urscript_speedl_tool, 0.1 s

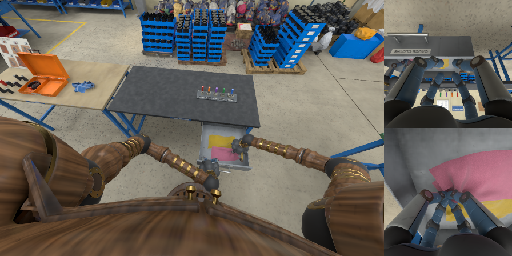R 368 1036 392, 1 99 14, -60 -11 79, 6, tips 0 -13 179, 10 -2 180, -1 13 181, -7 0 179. L 117 921 246, 8 82 57, -78 41 -48, 36, tips 0 28 179, 28 0 179, 0 -28 179, -27 0 179. Base. Camera 1744, 0 86 51, 100 0 0

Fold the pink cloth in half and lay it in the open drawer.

speedl(in_tool([-0.022, 0.030, -0.025, 0.00, 0.00, 0.00]), a=5) # right
rq_move(255) # right
set_thumb([0.000, 0.000, 0.000]) # right
set_index([0.000, 0.000, 0.000]) # right
set_middle([0.000, 0.000, 0.000]) # right
set_ring([0.000, 0.000, 0.000]) # right
speedl(in_tool([0.000, 0.000, 0.000, 0.00, 0.00, 0.00]), a=5) # left
rq_move(208) # left
set_thumb([0.000, 0.000, 0.000]) # left
set_index([0.000, 0.000, 0.000]) # left
set_middle([0.000, 0.000, 0.000]) # left
set_ring([0.000, 0.000, 0.000]) # left
set_base([0.000, 0.000, 0.00])
